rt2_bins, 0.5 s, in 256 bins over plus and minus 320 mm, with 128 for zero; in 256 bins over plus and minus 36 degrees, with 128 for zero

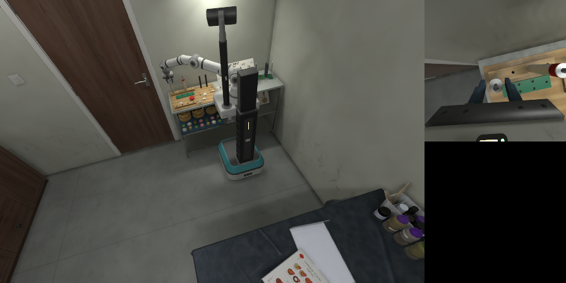R 598 572 973, 26 -4 -97, -14 -99 1, 42. Base. Camera -1326 506 2014, 66 -10 -74, -26 -96 -11

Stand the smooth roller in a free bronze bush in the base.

0 128 128 125 128 128 128 157 128 128 128
